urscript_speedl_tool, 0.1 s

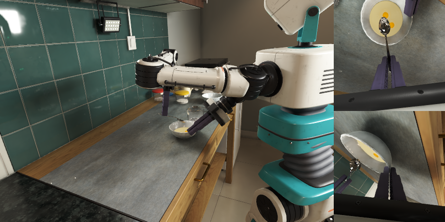R 83 405 839, -80 59 -8, 38 40 -83, 4. L -32 334 906, -15 98 -12, 13 -10 -99, 8. Camera 456, -2 34 94, 100 6 0

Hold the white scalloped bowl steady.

speedl(in_tool([0.000, 0.000, 0.000, 0.00, 0.00, 0.00]), a=5) # right
rq_move(255) # right
speedl(in_tool([0.032, 0.005, -0.047, -0.09, -0.64, -0.12]), a=5) # left
rq_move(255) # left
